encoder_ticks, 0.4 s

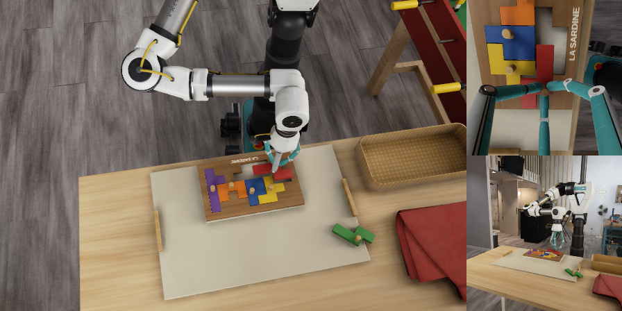R joints 53 34 -84 124 56 -94 -74, 404 -47 73, 0 -1 -100, -95 33 0, 8, tips 0 -9 198, 9 6 199, -10 6 199. Torso joints 452. Base. Camera 960 -214 1199, -46 3 -89, 1 100 3
2651,2440,1087,3461,2680,978,1208,8,0,-9,198,9,6,199,-10,6,199,452,0,0,2048

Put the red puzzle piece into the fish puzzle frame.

2645,2439,1082,3454,2671,987,1204,14,0,7,192,-14,-8,188,14,-7,187,452,0,0,2048
